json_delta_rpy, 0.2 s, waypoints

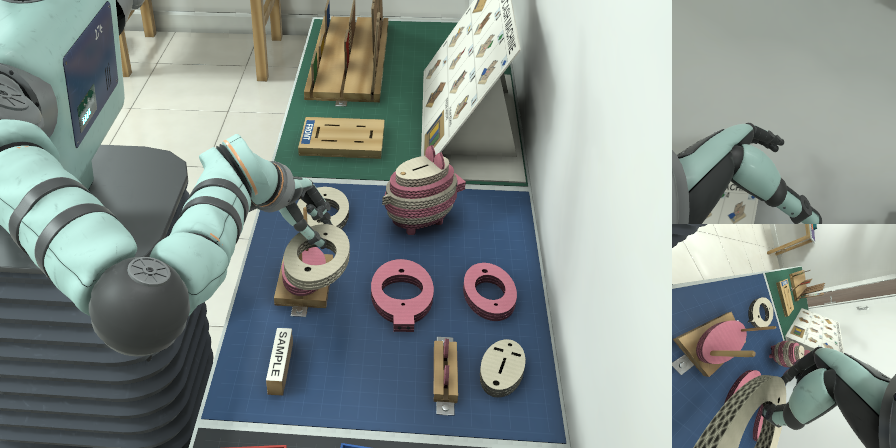R 408 -68 155, 54 -8 -84, 14 99 0, 17, tips 13 18 104, 13 59 105, 5 37 57. L 459 308 516, 30 -85 -44, -95 -25 -17, 81, tips 13 10 103, 18 -89 104, 3 -89 105. Base. Camera 520 -980 877, -8 79 -61, 100 9 -2

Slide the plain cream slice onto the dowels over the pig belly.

{"right": {"position": {"x": -19.1, "y": 47.6, "z": 10.6}, "rotation": {"roll": 0.0, "pitch": 0.1, "yaw": 3.5}, "grip": 0.03, "thumb": {"thumb_x": 0.0, "thumb_y": 4.4, "thumb_z": -0.7}, "index": {"index_x": 0.5, "index_y": -4.6, "index_z": -0.8}, "middle": {"middle_x": 0.0, "middle_y": 0.0, "middle_z": -0.1}}, "left": {"position": {"x": -0.1, "y": 0.0, "z": 0.1}, "rotation": {"roll": 0.0, "pitch": 0.1, "yaw": 0.0}}, "base": {"forward": -0.1, "left": 0.0, "turn_left": 0.0}}
